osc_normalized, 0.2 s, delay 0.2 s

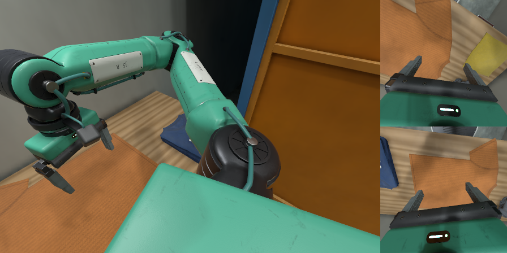R 375 -199 1155, 0 0 -100, 0 100 0, 110. L 479 149 1071, 0 0 -100, 0 100 0, 110. Base. Head -69 43. Camera 87 -78 1476, 26 -68 -68, -93 -36 0

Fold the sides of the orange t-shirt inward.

[0.000, -0.004, -0.001, 0.000, 0.000, 0.000, -1.00, 0.000, -0.004, 0.000, 0.000, 0.000, 0.000, -1.00, 0.032, -0.122, -0.137, 0.000, 0.000]
